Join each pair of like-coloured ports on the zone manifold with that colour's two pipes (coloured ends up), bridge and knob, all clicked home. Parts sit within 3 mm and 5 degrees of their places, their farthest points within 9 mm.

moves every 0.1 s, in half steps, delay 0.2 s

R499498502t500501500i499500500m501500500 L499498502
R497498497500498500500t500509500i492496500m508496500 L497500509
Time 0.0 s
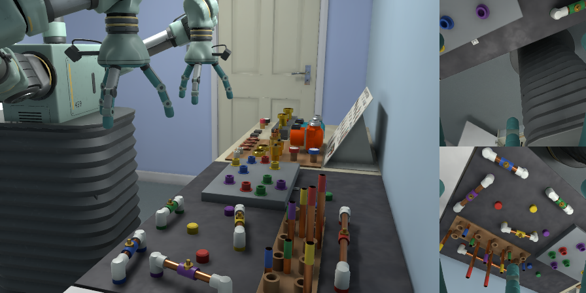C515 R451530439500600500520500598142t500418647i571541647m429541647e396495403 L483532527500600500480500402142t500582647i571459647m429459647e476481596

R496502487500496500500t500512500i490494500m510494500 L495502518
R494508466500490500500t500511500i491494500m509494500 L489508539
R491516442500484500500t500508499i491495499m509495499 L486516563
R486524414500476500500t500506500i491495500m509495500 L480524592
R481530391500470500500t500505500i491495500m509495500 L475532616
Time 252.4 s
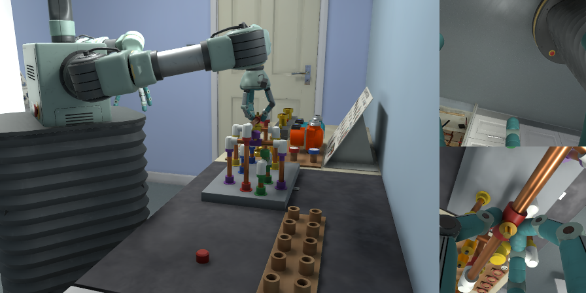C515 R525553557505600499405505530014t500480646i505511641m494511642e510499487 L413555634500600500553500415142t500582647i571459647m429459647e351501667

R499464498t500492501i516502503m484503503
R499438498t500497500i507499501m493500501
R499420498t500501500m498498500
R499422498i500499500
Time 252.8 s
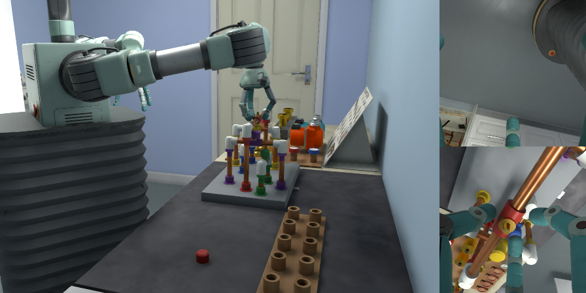C515 R524551557505600499405505530041t500471647i522517646m477516647e509498487 L413555634500600500553500415142t500582647i571459647m429459647e351501667

R498438499t500501500
R497462497
hold
hold
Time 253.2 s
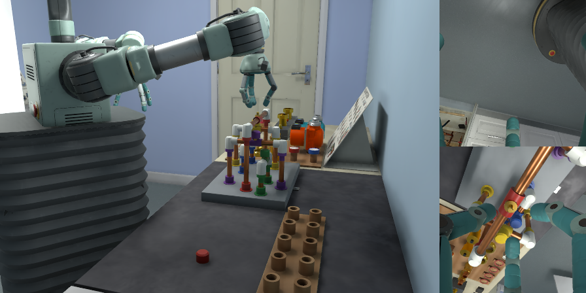C515 R524540557505600499405505530042t500471646i525515646m475514647e508491488 L413555634500600500553500415142t500582647i571459647m429459647e351501667

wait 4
R498498499
hold
hold
B500501497
R499498498 B502503488
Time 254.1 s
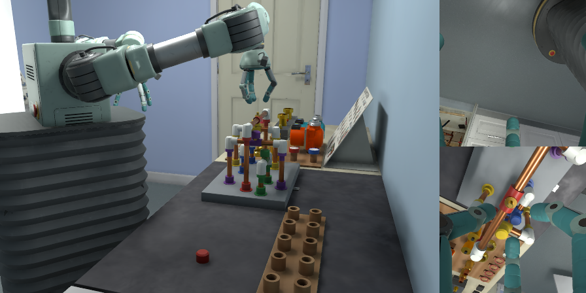C515 R524538557505600499405505530042t500471646i525515646m475514647e507489488 L413555634500600500553500415142t500582647i571459647m429459647e351501667

B505507474
B509512460
B511516447
B514518436
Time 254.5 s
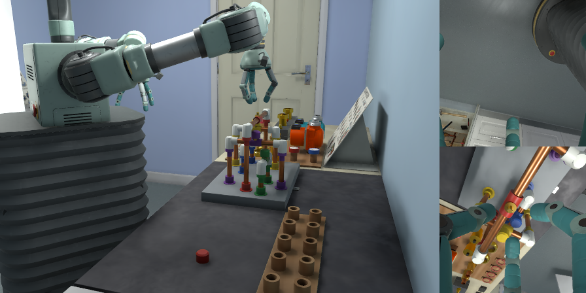C515 R525538553505600499406505533042t500471646i525515646m475514647e506489486 L416554634500600500550500414142t500582647i571459647m429459647e356501669

B516520427
B517522422
R499498496 B518523418
B518523417
